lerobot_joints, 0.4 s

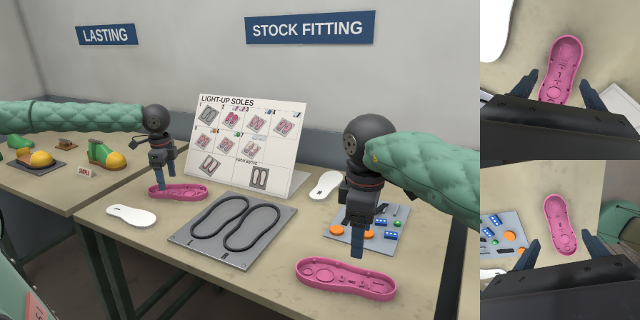R joints 91 41 -90 114 -89 90 -43, 690 -98 128, 0 0 -100, -90 -44 0, 81. L joints 116 87 -123 120 87 -83 -14, 577 548 57, 0 0 -100, 73 68 0, 81. Torso joints 595. Base. Camera 191 -419 574, 52 74 -42, 79 -60 -8
{"right_j1.pos": 91.4, "right_j2.pos": 41.0, "right_j3.pos": -89.9, "right_j4.pos": 114.3, "right_j5.pos": -88.8, "right_j6.pos": 90.0, "right_j7.pos": -42.7, "right_grip.pos": 74, "left_j1.pos": 115.7, "left_j2.pos": 87.1, "left_j3.pos": -122.8, "left_j4.pos": 119.8, "left_j5.pos": 87.3, "left_j6.pos": -82.9, "left_j7.pos": -14.5, "left_grip.pos": 74, "t1.pos": 595.1, "forward.pos": 0.0, "left.pos": 0.0, "turn_left.pos": 0.0}

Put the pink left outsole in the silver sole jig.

{"right_j1.pos": 91.4, "right_j2.pos": 41.0, "right_j3.pos": -89.9, "right_j4.pos": 114.3, "right_j5.pos": -88.8, "right_j6.pos": 90.0, "right_j7.pos": -42.8, "right_grip.pos": 74, "left_j1.pos": 114.0, "left_j2.pos": 86.7, "left_j3.pos": -123.4, "left_j4.pos": 119.5, "left_j5.pos": 86.4, "left_j6.pos": -81.0, "left_j7.pos": -14.3, "left_grip.pos": 74, "t1.pos": 595.1, "forward.pos": 0.1, "left.pos": 0.0, "turn_left.pos": 0.0}
